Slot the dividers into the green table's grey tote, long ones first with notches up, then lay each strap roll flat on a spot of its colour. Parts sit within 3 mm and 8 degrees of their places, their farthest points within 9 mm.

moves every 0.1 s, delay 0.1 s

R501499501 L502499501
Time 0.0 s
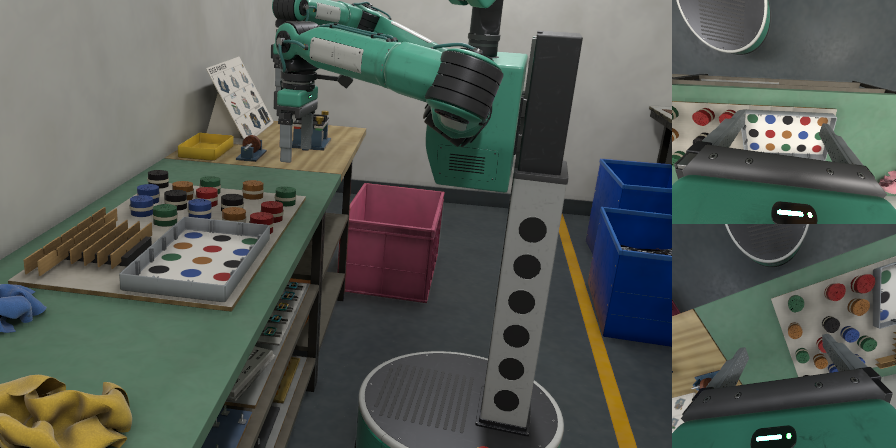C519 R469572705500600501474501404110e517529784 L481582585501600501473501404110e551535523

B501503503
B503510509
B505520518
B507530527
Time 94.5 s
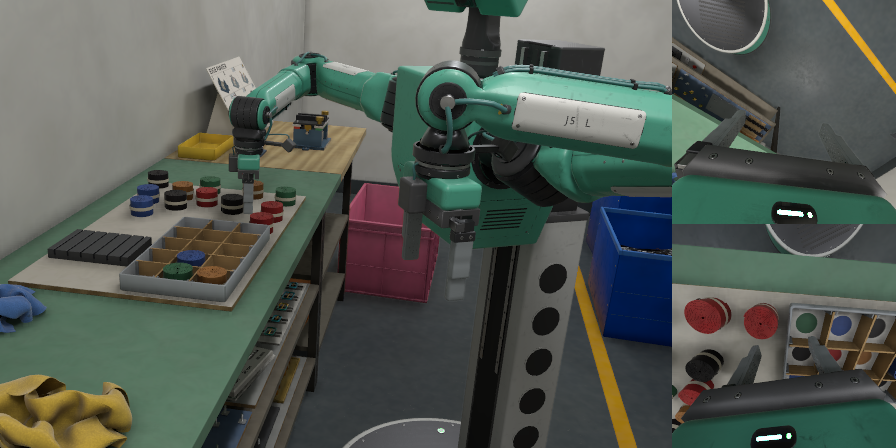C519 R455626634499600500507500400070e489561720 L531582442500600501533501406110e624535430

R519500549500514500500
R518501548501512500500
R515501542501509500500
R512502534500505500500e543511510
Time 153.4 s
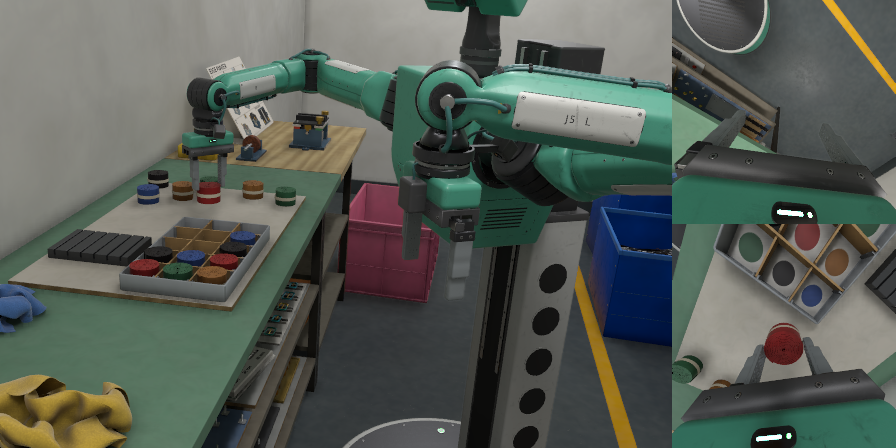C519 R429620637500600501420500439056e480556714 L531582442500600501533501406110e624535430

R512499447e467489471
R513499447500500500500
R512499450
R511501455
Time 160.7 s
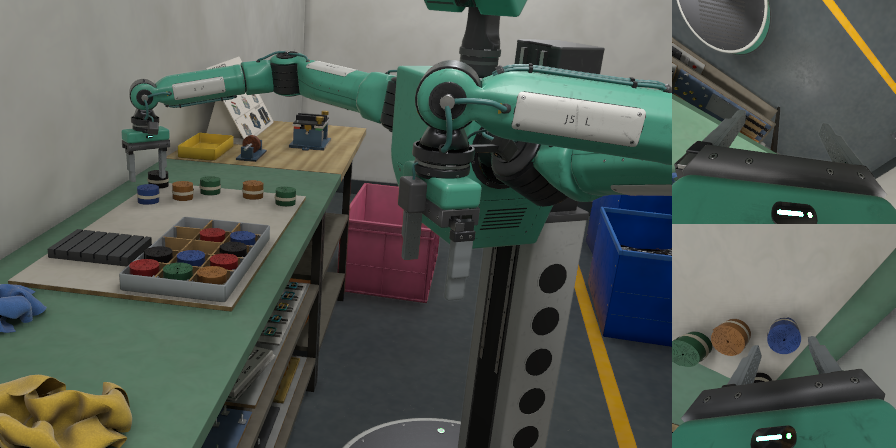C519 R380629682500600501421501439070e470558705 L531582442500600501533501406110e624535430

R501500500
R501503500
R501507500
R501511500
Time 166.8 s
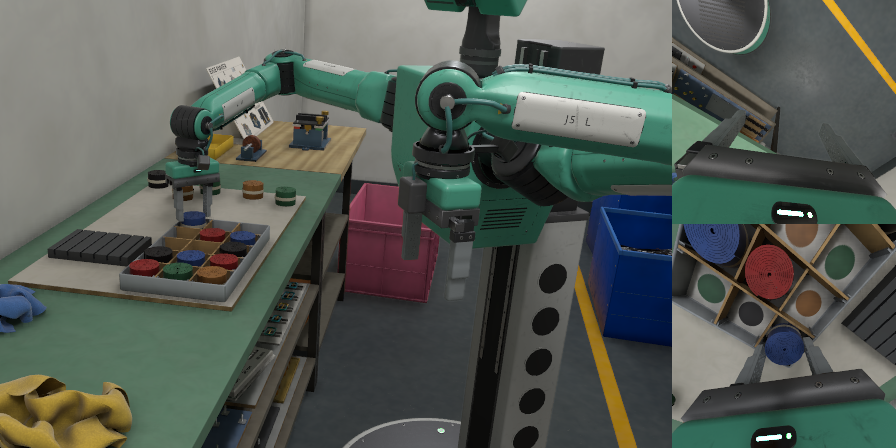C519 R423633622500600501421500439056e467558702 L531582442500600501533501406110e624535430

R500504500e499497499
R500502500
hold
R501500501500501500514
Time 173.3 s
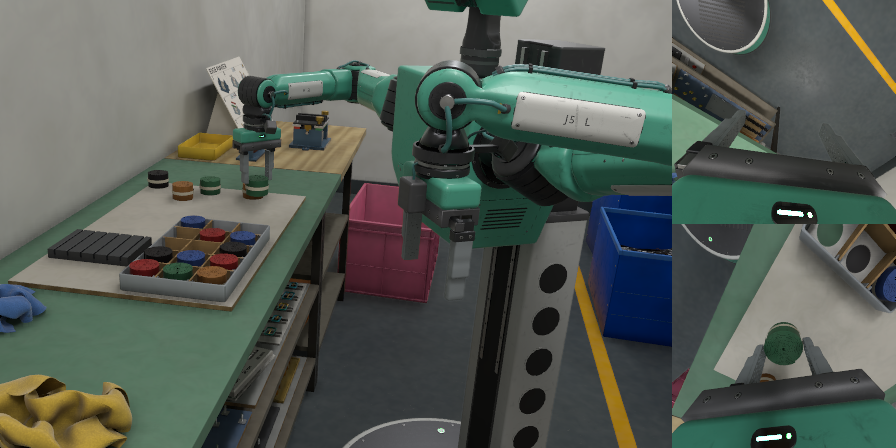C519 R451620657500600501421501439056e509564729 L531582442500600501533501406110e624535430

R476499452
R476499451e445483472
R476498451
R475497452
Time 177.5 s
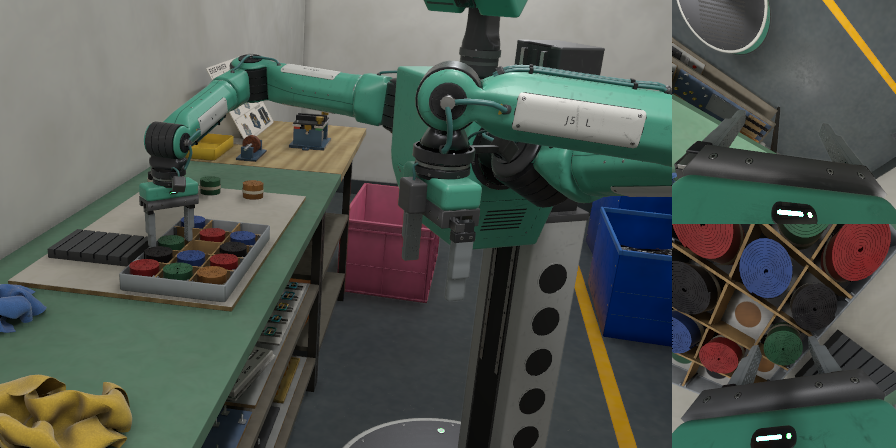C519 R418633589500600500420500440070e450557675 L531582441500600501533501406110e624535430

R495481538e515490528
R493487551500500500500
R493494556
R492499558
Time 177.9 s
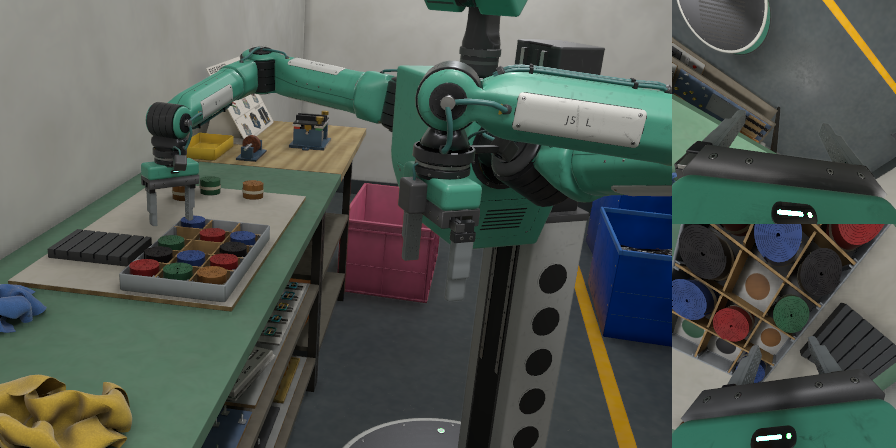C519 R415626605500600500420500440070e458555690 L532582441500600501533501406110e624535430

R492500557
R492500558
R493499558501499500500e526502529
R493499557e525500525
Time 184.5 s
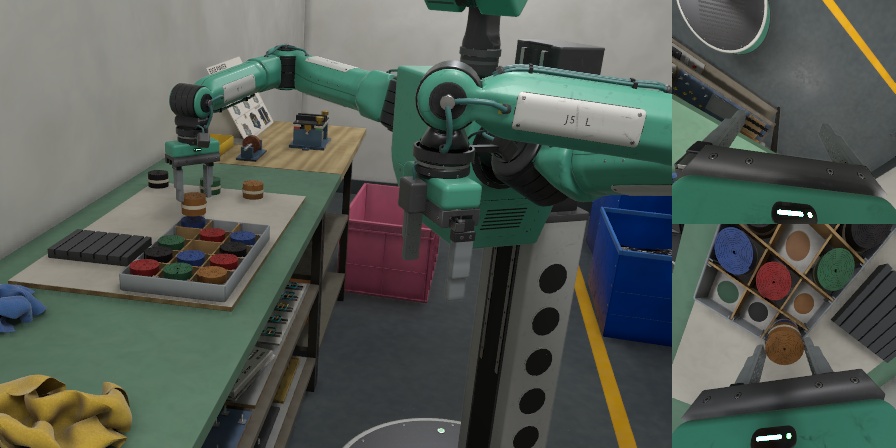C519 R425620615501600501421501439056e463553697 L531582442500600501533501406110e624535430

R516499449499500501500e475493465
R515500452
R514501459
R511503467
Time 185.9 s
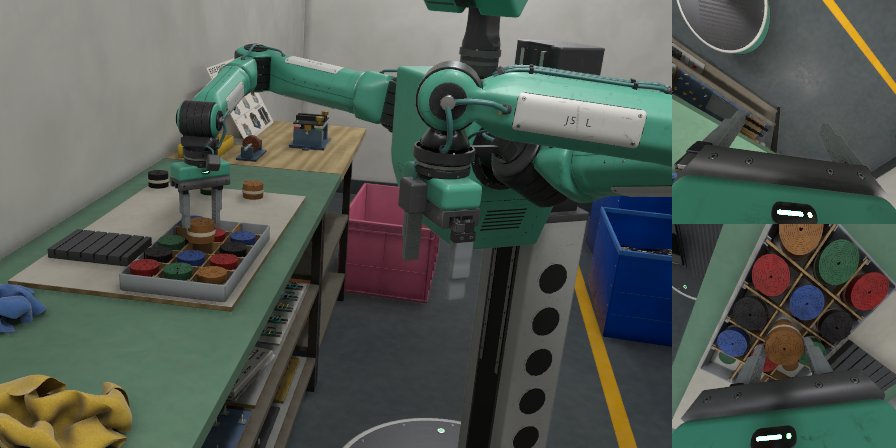C519 R434622586500600500421500439056e451552677 L531582441500600501533501406110e624535430

hold
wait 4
R502503500
R502507500
R502513500
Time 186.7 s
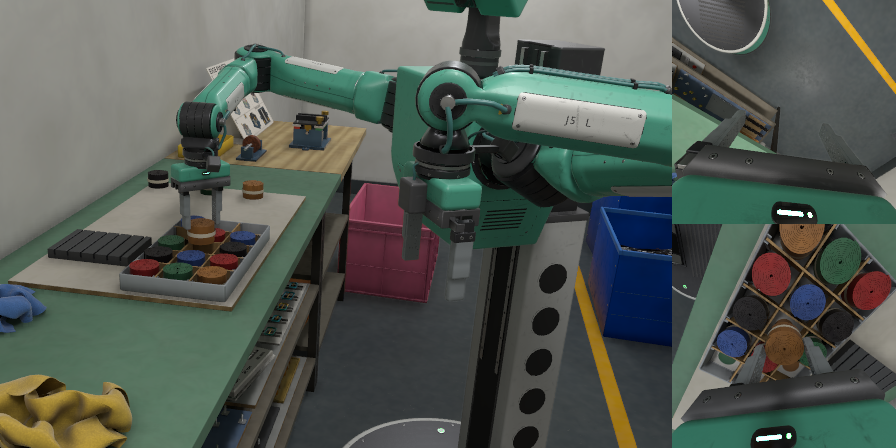C519 R435624586500600500421500439056e451553677 L532582441500600501533501406110e624535430

R501517501
R501518501
R501516501
R501512501500500500500
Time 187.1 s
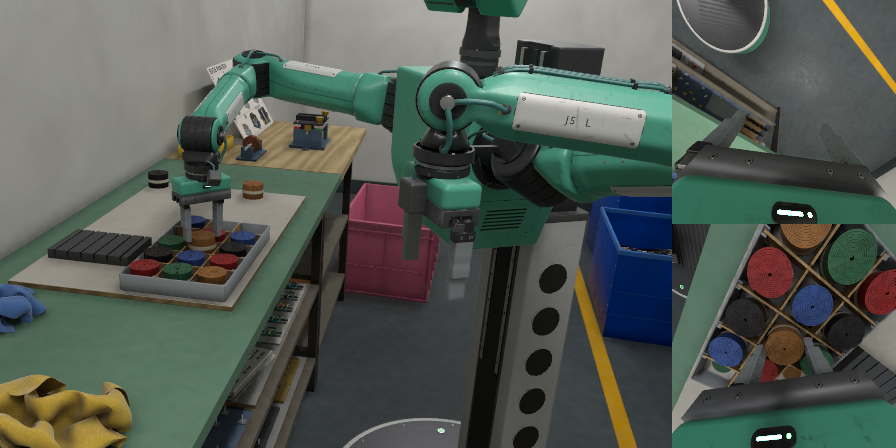C519 R435632586500600500421500439056e450557676 L531582441500600501533501406110e624535430

R500507501e499500498
R500504501
R500502501
hold
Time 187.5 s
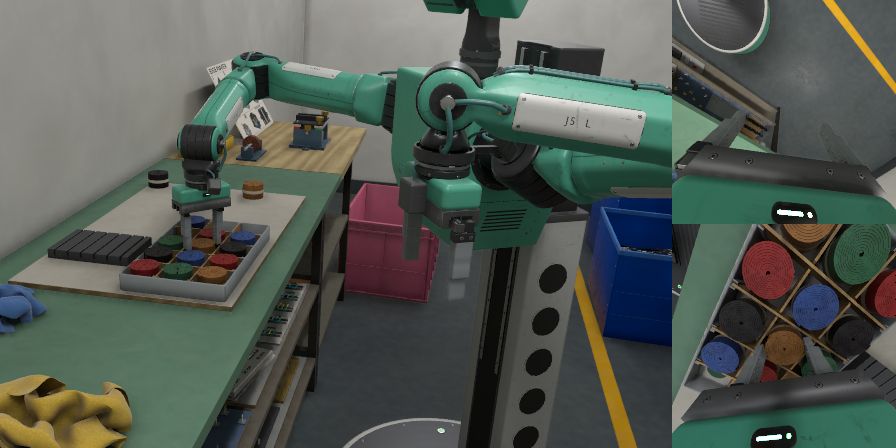C519 R435634586500600500421500439056e450557676 L531582441500600501533501406110e624535430

R501500501500500500514
hold
hold
hold
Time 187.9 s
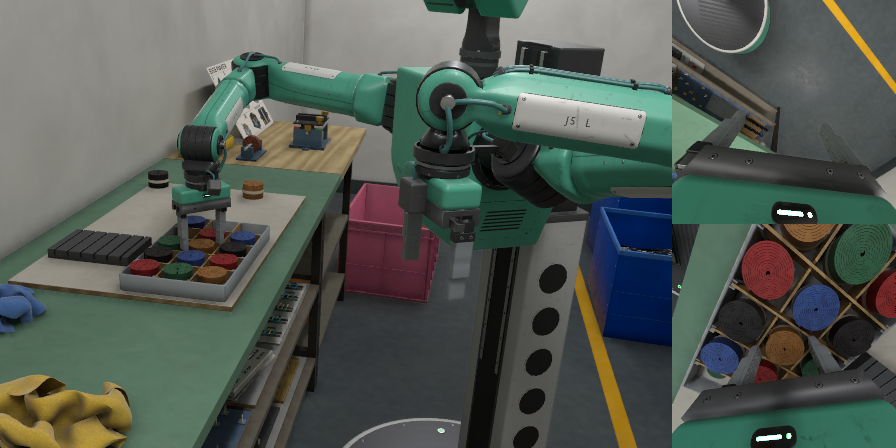C519 R435634586500600500421500439070e450557676 L531582441500600501533501406110e624535430

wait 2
R501493501
R501485503
R502480516
R504480532
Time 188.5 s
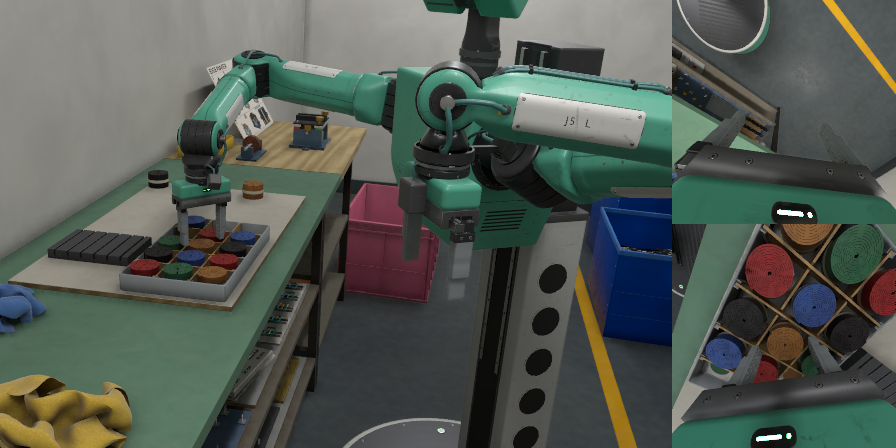C519 R435629588500600500421500439070e451555679 L531582441500600501533501406110e624535430

R506486545
R507494551
R506499553e532503545
R506500553e534502541
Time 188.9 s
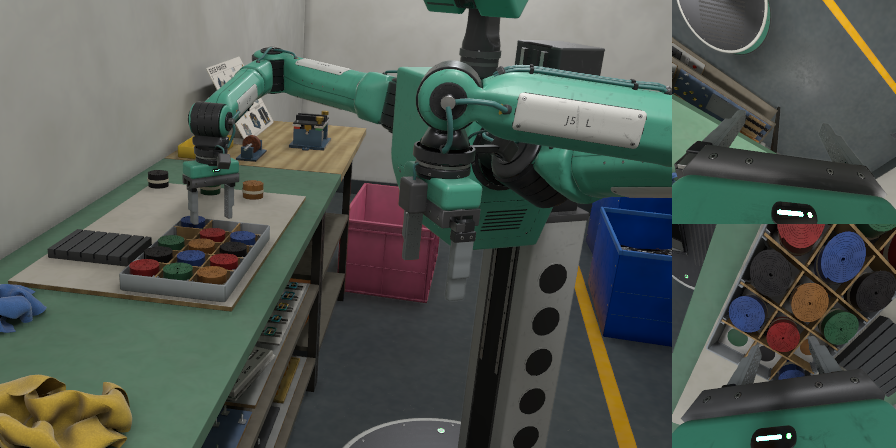C519 R437626609500600500421500439070e463555697 L532582442500600501533501406110e624535430

R506500554
R507500554
R507499554
R507499553
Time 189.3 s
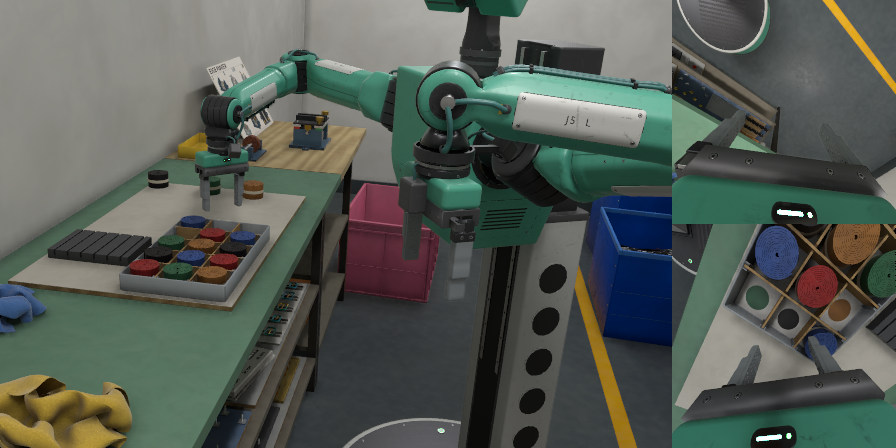C519 R439626632500600500421500439070e481558714 L532582442500600501533501406110e624535430

R506499553
R506500552
R506500553
R507500553
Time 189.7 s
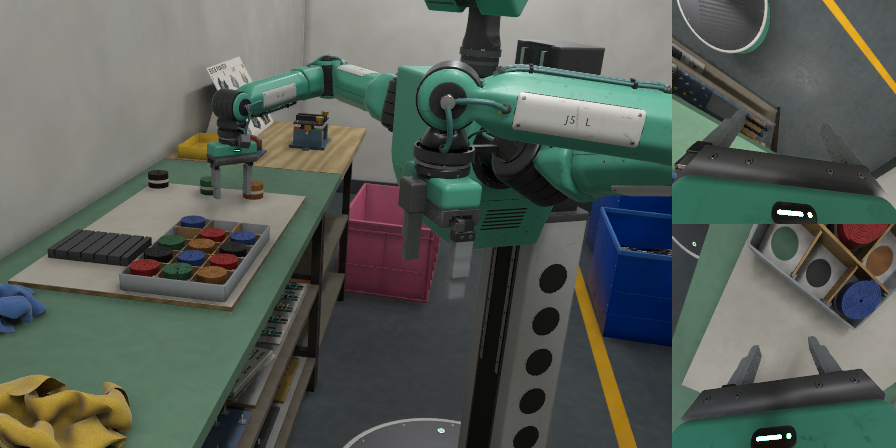C519 R441626654500600500421500439070e500563726 L531582442500600501533501406110e624535430

R507499553500499500500
R506499553
R506500553e538510509
R506500552e535512507
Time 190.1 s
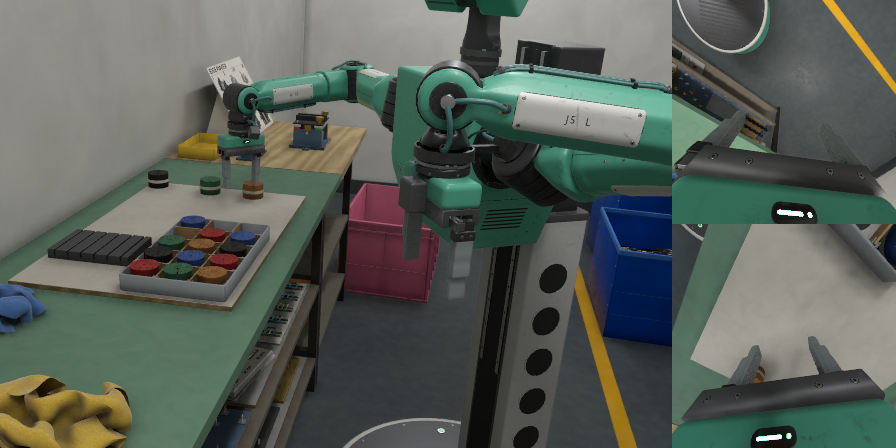C519 R443626677500600500421500438070e518567732 L532582442500600501533501406110e624535430

R507499552e533511505
R507500550501500500500e530508504
R506502543
R505503535
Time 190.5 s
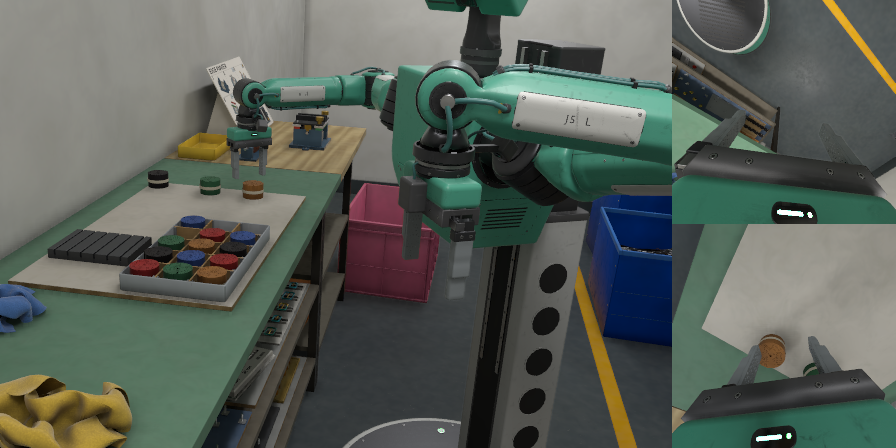C519 R446627698500600500421500438070e531570734 L532582442500600501533501406110e624535430

R503503523
R502504512
R501503505
hold
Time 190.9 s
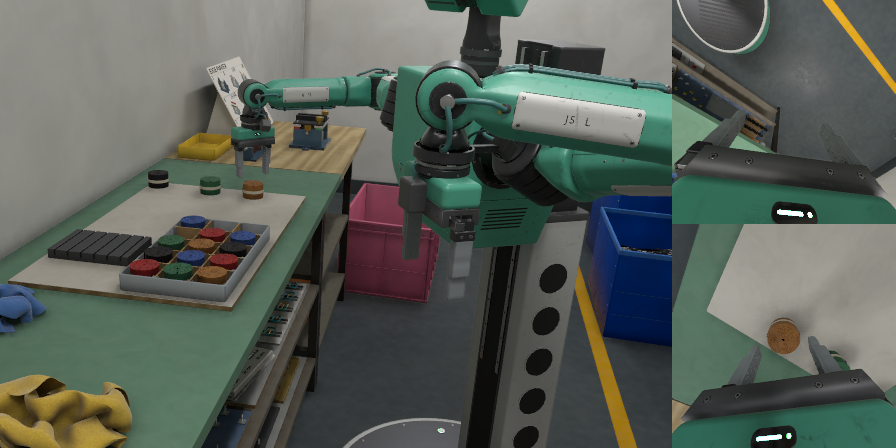C519 R446628705501600500421501438070e534570734 L531582442500600501533501406110e624535430

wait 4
R501499499
hold
hold
hold
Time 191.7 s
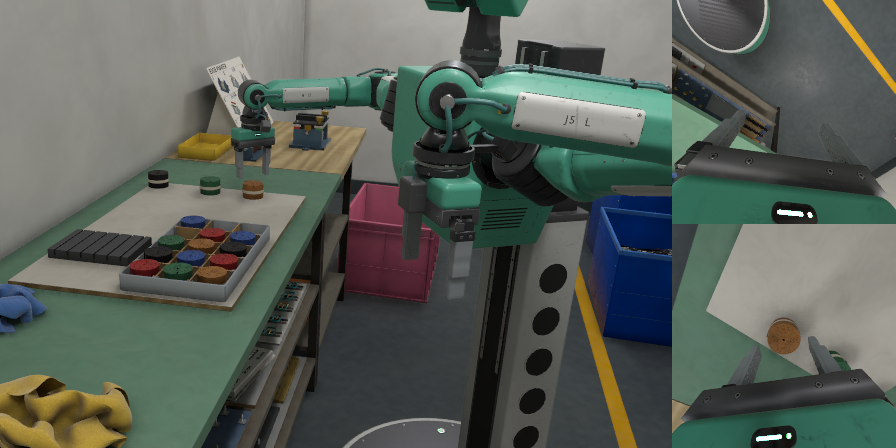C519 R446628704501600501421501438070e534570734 L531582442500600501533501406110e624535430

R501503499
R501508499
R501511500
R501512500
R501510500
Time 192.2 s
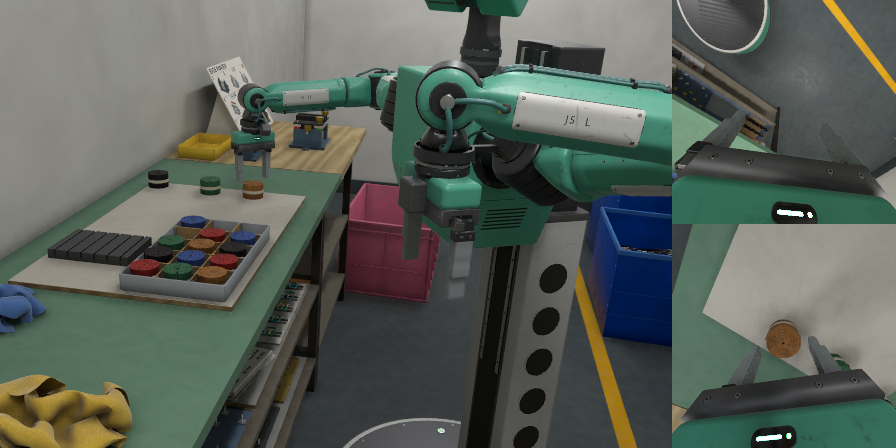C519 R446632704501600501421501438070e534570734 L531582442500600501533501406110e624535430

R501507500
R501504500
hold
hold
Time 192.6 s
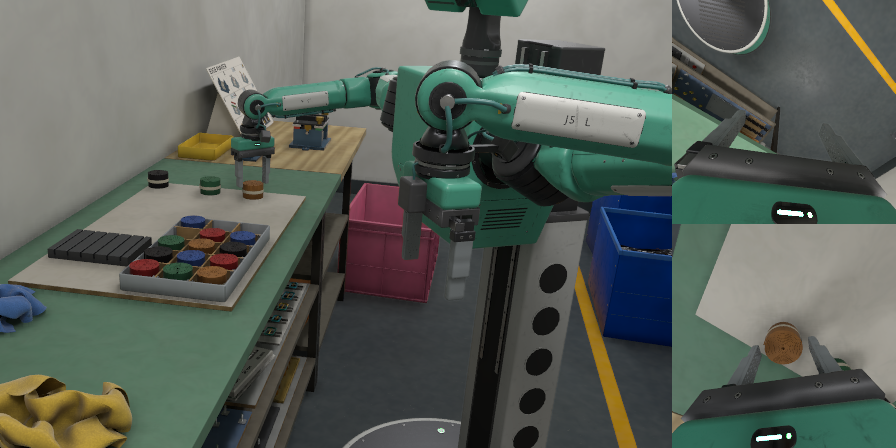C519 R446635704501600501421501438070e533570734 L531582442500600501533501406110e624535430

R501499500500500500460
R501499500500500500460
R501499500500500500460
R501499500500500500490
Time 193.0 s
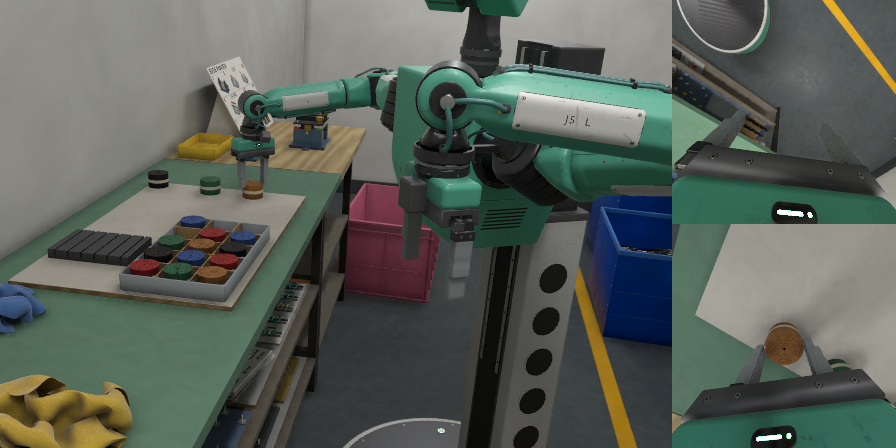C519 R446635704501600501421501438056e533570734 L531582442500600501533501406110e624535430

R501499500500500500490
R501499500500500500490
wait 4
R501492500e502504500
R501484499e502504500
R499471495e499502500
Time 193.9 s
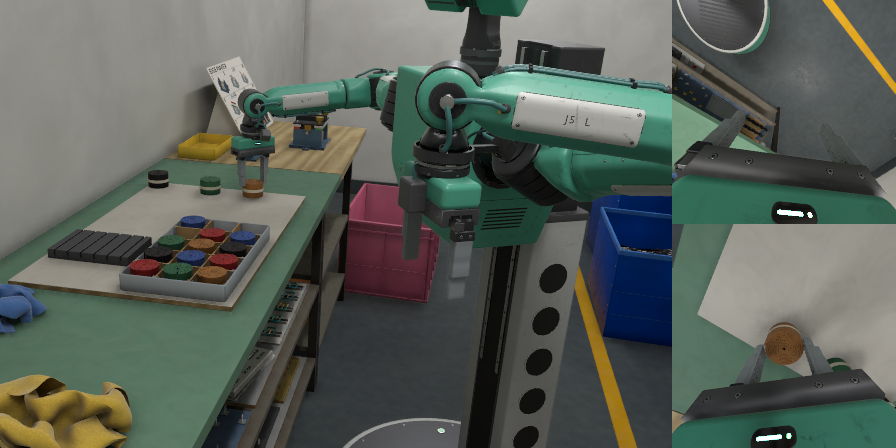C519 R446632704501600501421501438056e534571734 L531582442500600501533501406110e624535430

R498463489e494499500
R493468473e483498499
R489480458
R486490450
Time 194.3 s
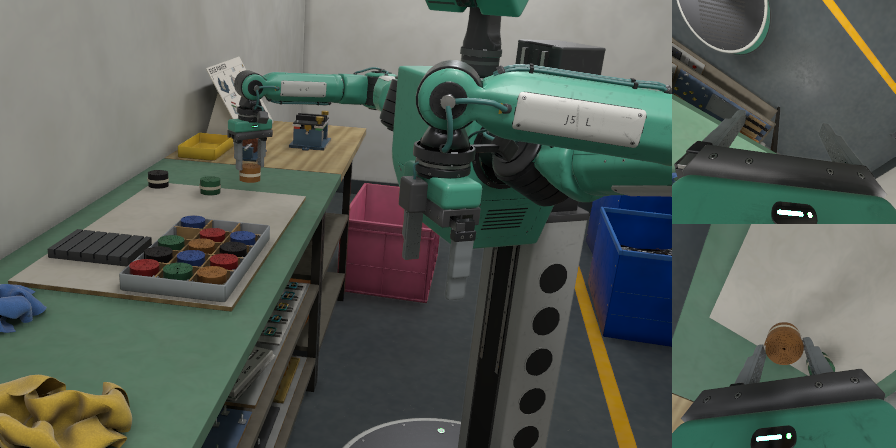C519 R443620693500600501421501438056e527569734 L532582442500600501533501406110e624535430

R487497449
R487499448
R487499449
R486498448500501501500
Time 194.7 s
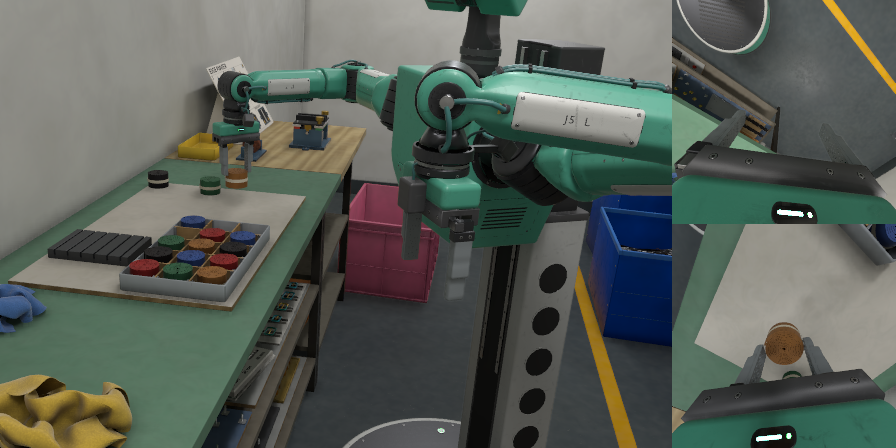C519 R438620671501600501421501438056e509564730 L531582442500600501533501406110e624535430

R486498449
R487499449
R487499448
R486499448e455488473
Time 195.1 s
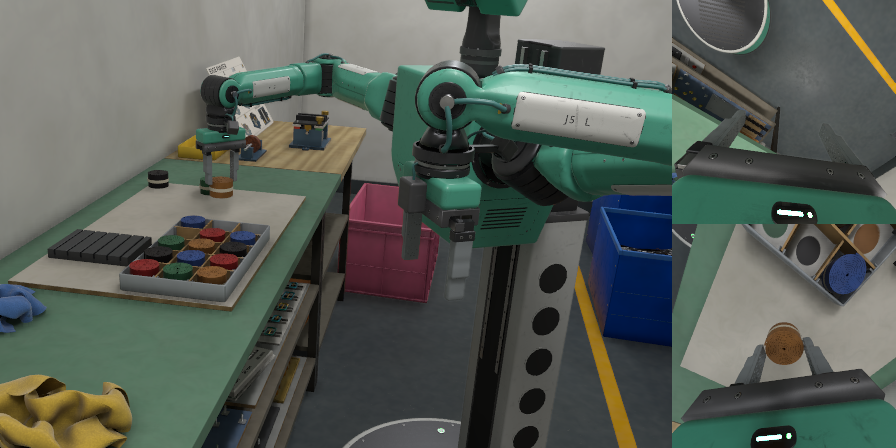C519 R432619649500600501421501439056e490560721 L531582442500600501533501406110e624535430

R486499449e456487470
R486498449e458489468
R487499449e459490464
R487499449
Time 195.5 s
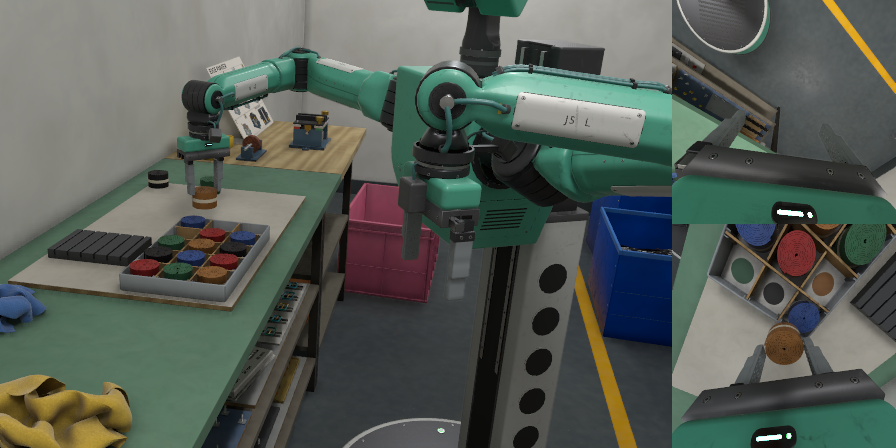C519 R426620627500600501421501439056e472555707 L531582442500600501533501406110e624535430

R487499450
R489501457
R491504466
R495506479
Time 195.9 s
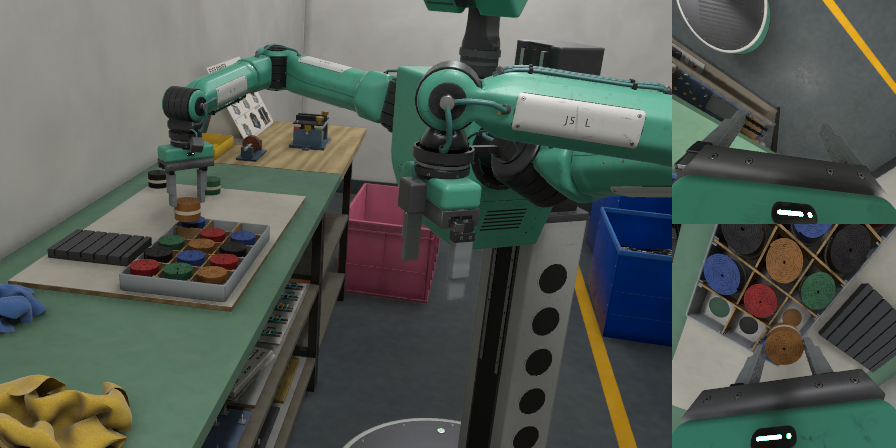C519 R421621608500600501421501439056e459554692 L531582441500600501533501406110e624535430

R498506490
R500503497
hold
hold
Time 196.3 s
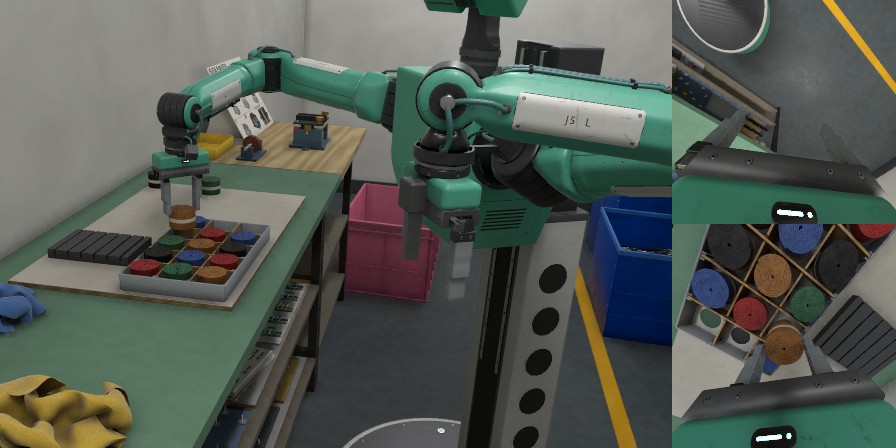C519 R420622605500600501421500439056e458554689 L532582442500600501533501406110e624535430

R500500501500501500500
hold
R501499501
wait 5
R501499502
hold
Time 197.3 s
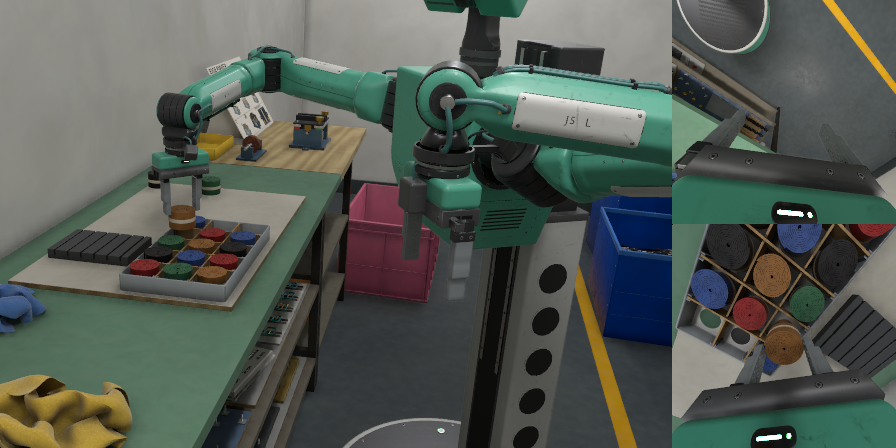C519 R420622605500600501420500440056e458554689 L531582442500600501533501406110e624535430

hold
hold
R501503501
R501508502499499500500
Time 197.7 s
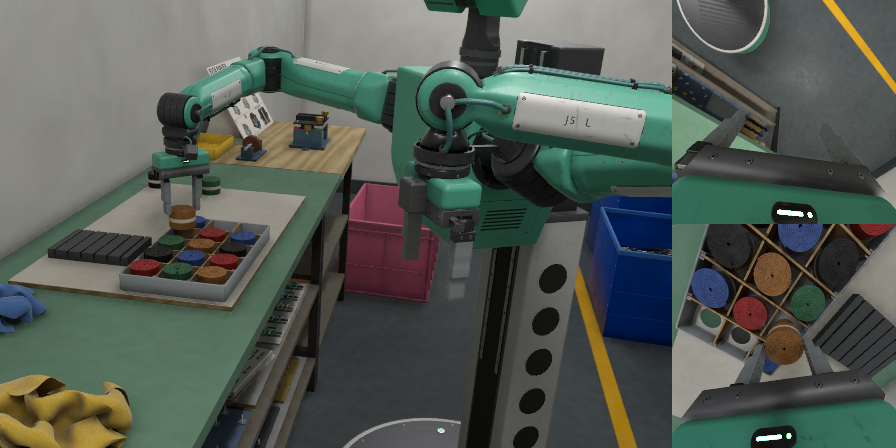C519 R420623605500600501420500440056e458554690 L531582442500600501533501406110e624535430

R501514502
R501517501
R501518501
R501516500
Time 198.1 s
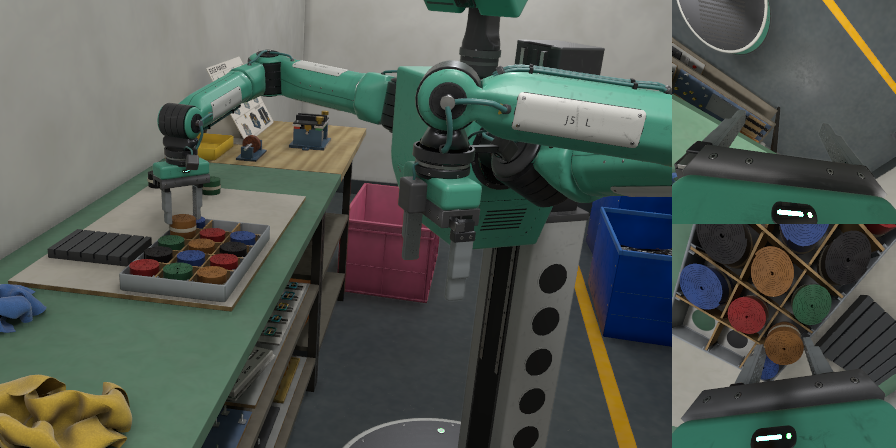C519 R420630606500600500421500439056e458557690 L531582442500600501533501406110e624535430

R500512500
R500507501500500501500
R501504501
R501502501e499497498
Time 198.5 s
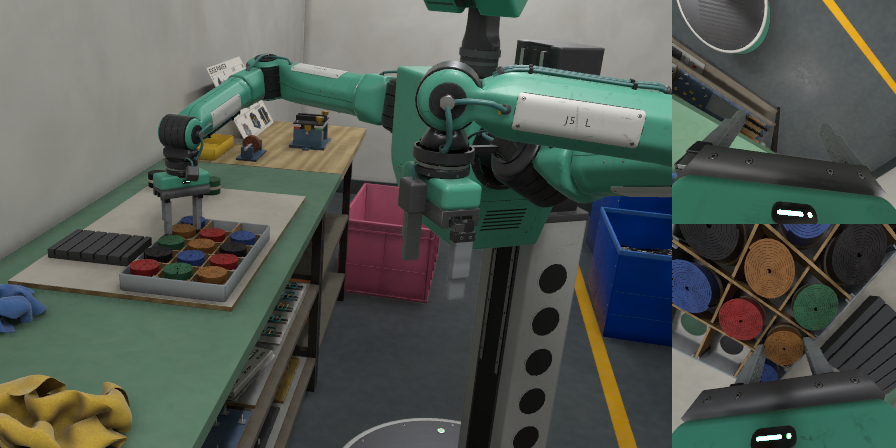C519 R420634606499600500421500439056e457559689 L531582442500600501533501406110e624535430

hold
R500501501500500500514
hold
hold
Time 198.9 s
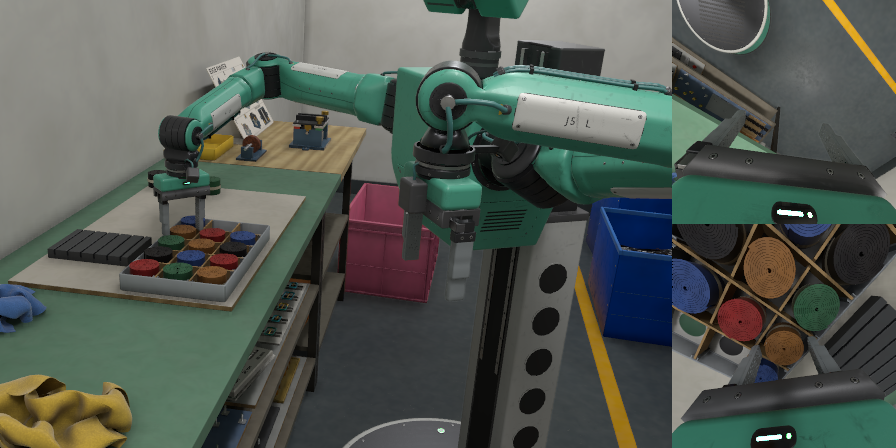C519 R420635606500600500421500439070e457558689 L531582441500600501533501406110e624536430

R501499500
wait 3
R501492501
R501484504
R500479519
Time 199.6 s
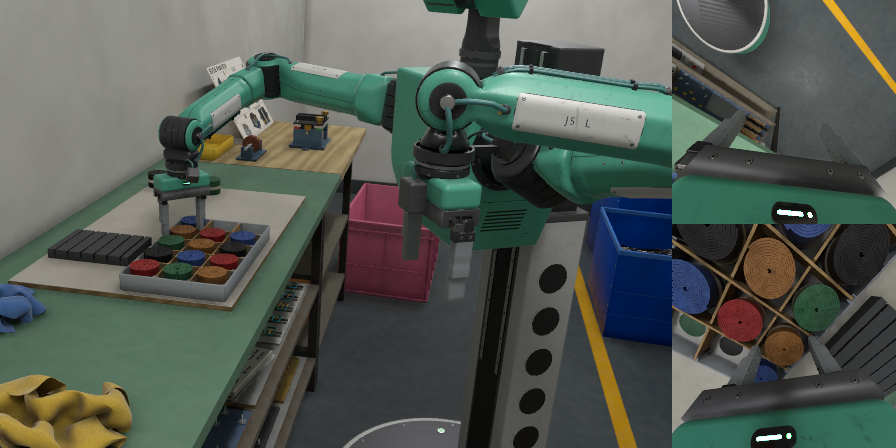C519 R420633606499600500421500439070e458557690 L531582442500600501533501406110e624536430

R500480536
R500487549
R500495555
R499499557e531503532
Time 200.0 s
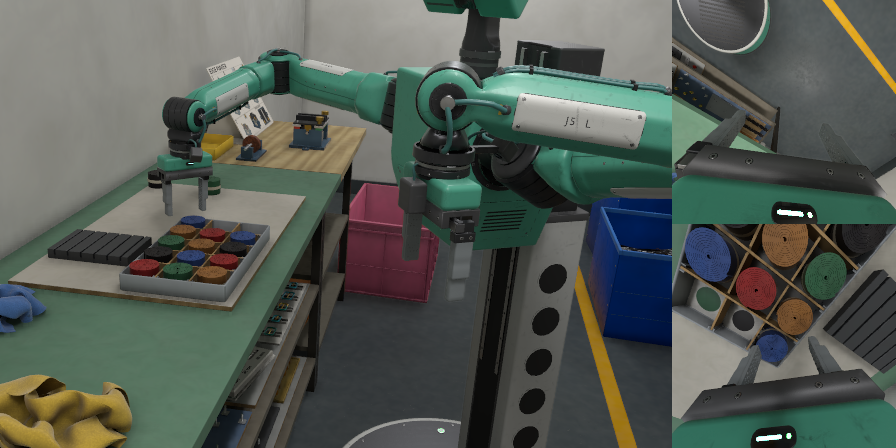C519 R420626621499600500421499439070e468557703 L532582442500600501533501406110e624536430

R499499557e532502530
R499499556
R499500556
R499500557
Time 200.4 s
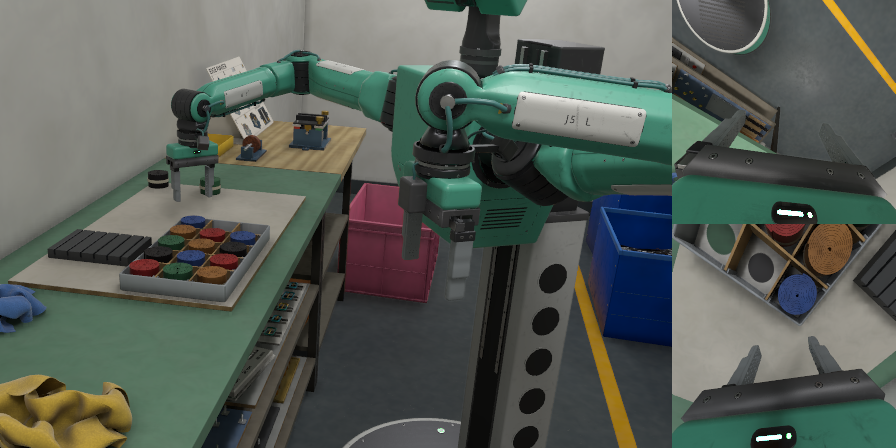C519 R419626645499600500421499439070e483559716 L532582442500600501533501406110e624535430

R500500557
R500499556501499499500
R499499556
R499500556
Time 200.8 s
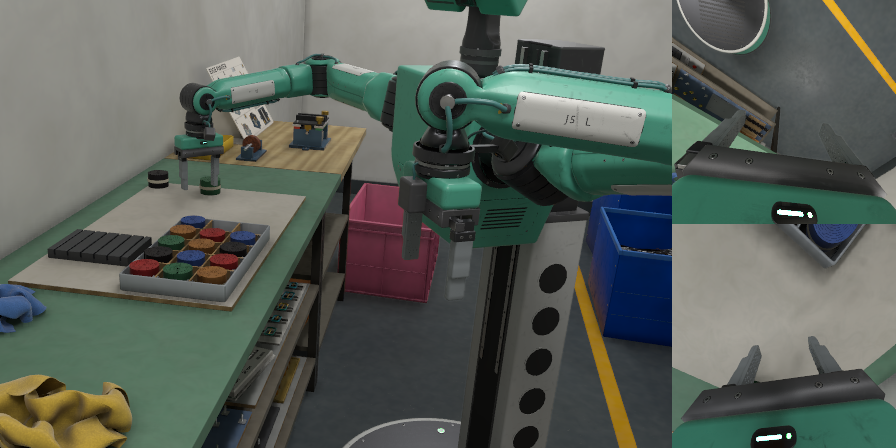C519 R418626670500600500421501438070e495562724 L532582442500600501533501406110e624535430

R499500556
R499499555
R500499554
R500501548
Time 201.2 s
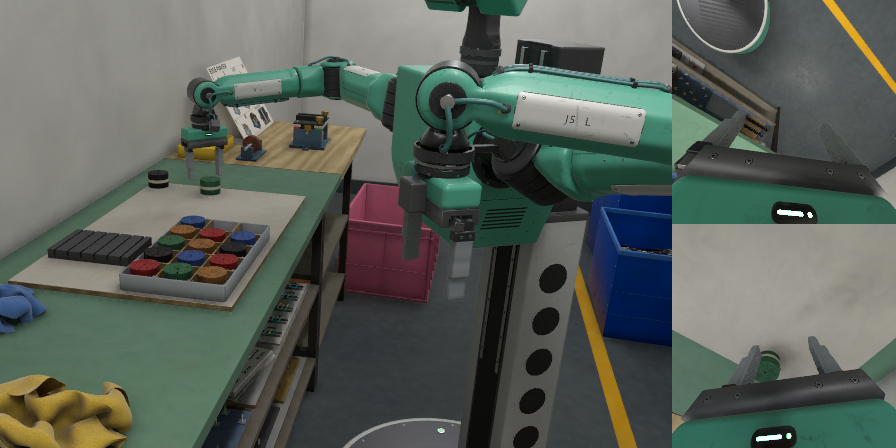C519 R417626693501600500421501438070e504563728 L531582442500600501533501406110e624535430

R500502539
R500504526
R500505514
R501503505
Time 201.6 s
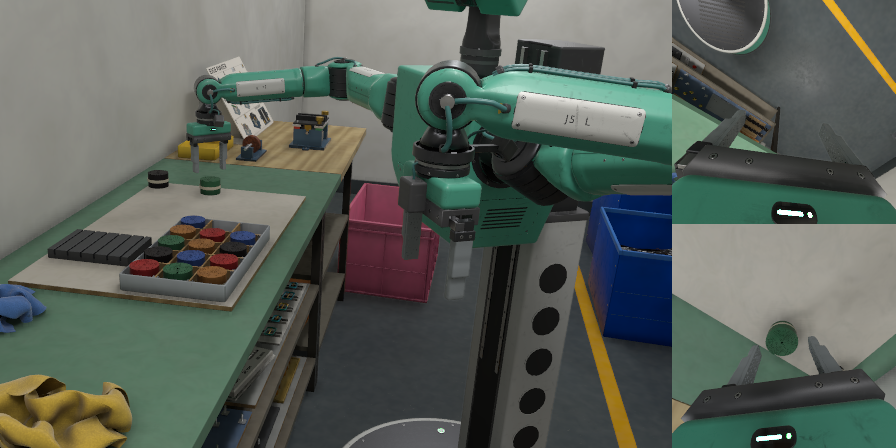C519 R416628708501600500421501438070e506564729 L531582442500600501533501406110e624535430

R501500501
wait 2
R501499500
hold
R501499499
hold
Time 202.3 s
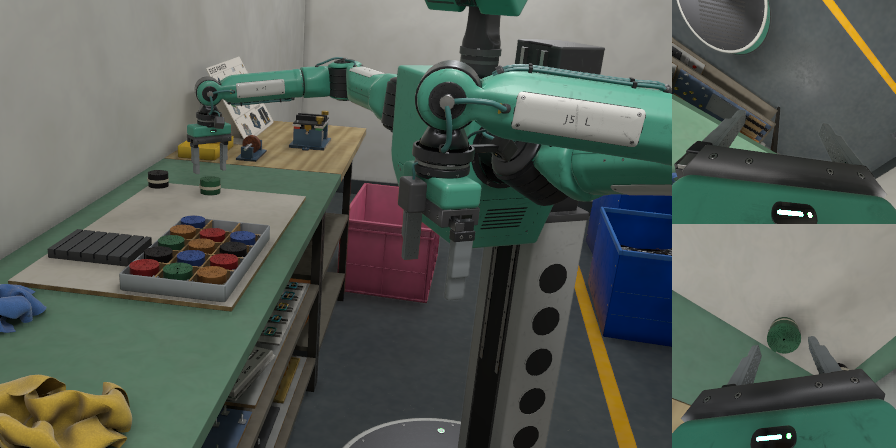C519 R416629709501600501421501438070e506564729 L531582442500600501533501406110e624535430

hold
hold
R501502499
R501507499
R501511499500500501500
